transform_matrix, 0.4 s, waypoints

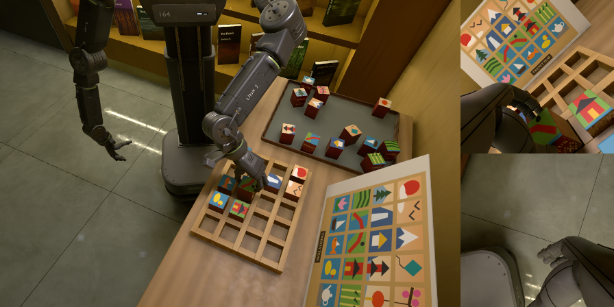R 180 -332 549, -40 68 -61, 43 -45 -78, 81, tips 13 -10 103, 18 89 104, 3 90 105, -11 90 102, -24 88 86. L 632 145 952, 0 0 -100, -50 -87 0, 39, tips 13 -12 105, 20 -64 105, 5 -64 106, -8 -36 47, -18 -35 43. Base. Camera 992 21 1608, -58 10 -81, 12 99 4
right matrix: 0.811 0.426 -0.402 0.180 0.575 -0.451 0.682 -0.332 0.110 -0.784 -0.611 0.549; gripper: 0.081; thumb: 0.013 -0.010 0.103; index: 0.018 0.089 0.104; middle: 0.003 0.090 0.105; ring: -0.011 0.090 0.102; little: -0.024 0.088 0.086
left matrix: 0.865 -0.501 0.002 0.632 -0.501 -0.865 0.002 0.145 0.001 -0.003 -1.000 0.952; gripper: 0.039; thumb: 0.013 -0.012 0.105; index: 0.020 -0.064 0.105; middle: 0.005 -0.064 0.106; ring: -0.008 -0.036 0.047; little: -0.018 -0.035 0.043
base: 0.000 0.000 0.000

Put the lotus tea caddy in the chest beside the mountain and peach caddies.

right matrix: 0.811 0.426 -0.402 0.180 0.575 -0.451 0.682 -0.332 0.109 -0.784 -0.611 0.548
left matrix: 0.861 -0.509 -0.010 0.633 -0.509 -0.861 0.008 0.145 -0.013 -0.001 -1.000 0.949; gripper: 0.024; thumb: 0.014 -0.030 0.102; index: 0.020 -0.056 0.104; middle: 0.005 -0.055 0.103
